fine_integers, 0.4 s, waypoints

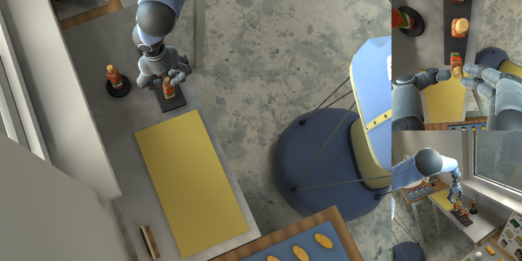R 725 -185 142, -10 6 -99, -97 -22 8, 21, tips 0 -23 158, 15 23 159, -15 19 159. Base. Camera 717 325 1342, -4 -28 -96, -99 15 0
72493,-18470,14183,24364,-19483,-1760,2101,0,-2277,15781,1517,2264,15949,-1517,1884,15933,0,0,0

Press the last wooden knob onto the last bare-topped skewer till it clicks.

72483,-18488,14158,24361,-19479,-1774,3588,0,-3003,15936,1517,2880,16001,-1517,2870,16025,-19,3,0
